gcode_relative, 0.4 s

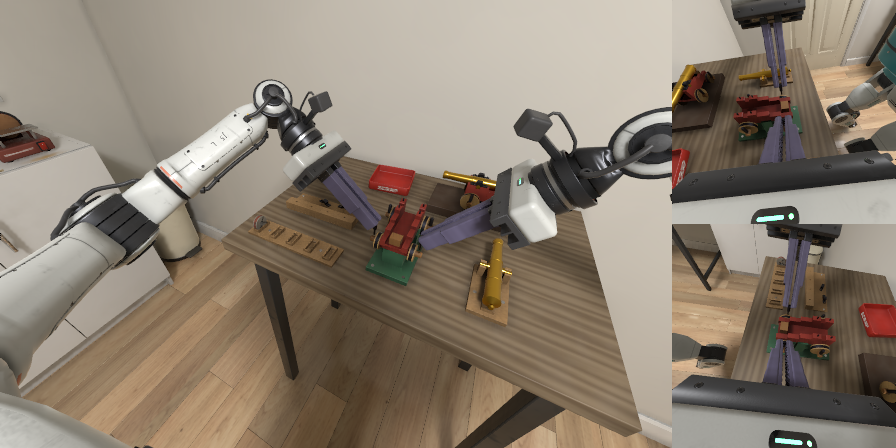R 510 10 93, 8 65 -75, 99 -12 0, 6. L 525 116 92, -10 -75 -66, -99 12 1, 6. Base. Head 22 39. Camera 150 32 389, 72 29 -63, 37 -93 0

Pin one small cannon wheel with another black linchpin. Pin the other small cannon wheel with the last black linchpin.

T1 G91 G1 X0.0 Y0.0 Z-1.8 A0.0 B0.0 C0.0 S0.0
T2 G91 G1 X0.0 Y0.0 Z-1.0 A0.1 B-0.2 C0.0 S0.1
